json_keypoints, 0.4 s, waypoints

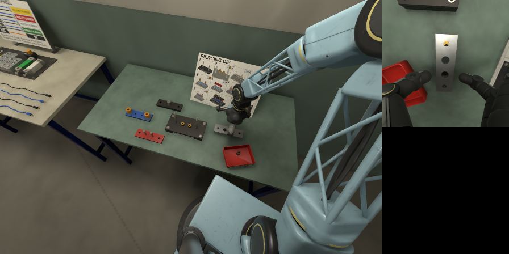R 495 286 74, 0 0 -100, 97 26 0, 57, tips 0 -41 165, 30 124 157, 0 39 167, -30 124 157. Camera -3 239 821, 43 27 -86, 53 -85 0
{"arm": {"points": [494.9, 285.1, 194.0, 457.6, 275.9, 74.0, 531.9, 295.5, 74.0], "thumb": [0.0, -41.3, 164.8], "index": [30.3, 124.4, 157.2], "middle": [0.0, 38.9, 166.7], "ring": [-30.3, 124.3, 157.1]}}

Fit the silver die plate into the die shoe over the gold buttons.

{"arm": {"points": [495.0, 285.7, 151.6, 457.8, 276.1, 31.6, 531.8, 296.4, 31.6], "thumb": [0.0, -41.4, 164.7], "index": [30.3, 124.3, 157.3], "middle": [0.0, 38.6, 167.4], "ring": [-30.3, 124.9, 157.5]}}
